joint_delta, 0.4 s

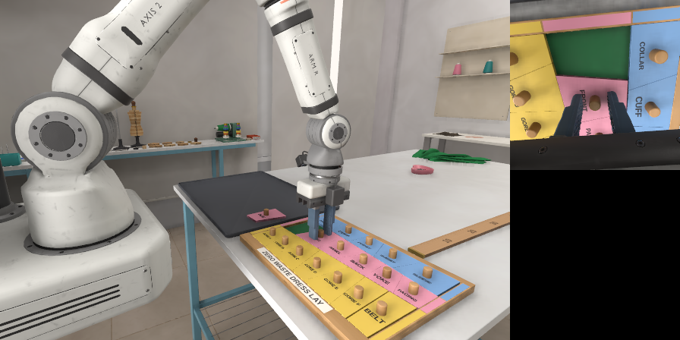R joints 16 35 120 1 24 79, 491 -120 28, 0 1 -100, 100 -9 0, 30. Torso joints 488. Base. Camera 54 -505 318, 54 80 -25, 83 -56 0

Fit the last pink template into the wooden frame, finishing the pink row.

R480458512499530522500 B500500500
